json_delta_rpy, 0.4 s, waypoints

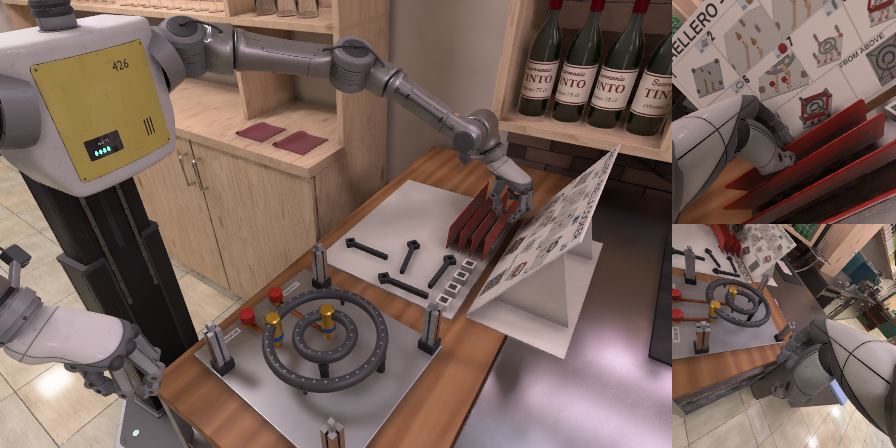R 487 -321 221, 0 0 -100, 85 53 0, 32, tips 15 27 134, 26 76 135, 7 75 135, -11 43 71. L 807 506 75, 0 0 -100, -99 12 0, 14, tips 16 -36 134, 25 -66 135, 7 -66 135, -11 -43 71. Base. Camera 895 -445 676, -43 69 -58, 86 50 -5

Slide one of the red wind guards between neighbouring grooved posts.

{"right": {"position": {"x": 0.0, "y": 0.1, "z": 0.1}, "grip": 0.32, "thumb": {"thumb_x": -0.1, "thumb_y": -0.6, "thumb_z": -0.1}, "index": {"index_x": 0.0, "index_y": 0.6, "index_z": 0.3}, "middle": {"middle_x": 0.0, "middle_y": 0.7, "middle_z": 0.3}, "ring": {"ring_x": -0.2, "ring_y": 0.2, "ring_z": 0.1}}, "left": {"position": {"x": 0.1, "y": 0.0, "z": 0.0}, "grip": 0.02, "thumb": {"thumb_x": 0.9, "thumb_y": -4.7, "thumb_z": 0.1}, "index": {"index_x": 0.0, "index_y": 5.8, "index_z": 0.1}, "middle": {"middle_x": 0.0, "middle_y": 6.2, "middle_z": 0.1}, "ring": {"ring_x": 0.0, "ring_y": -0.1, "ring_z": 0.2}}, "base": {"forward": -0.1, "left": -0.1, "turn_left": 0.0}}
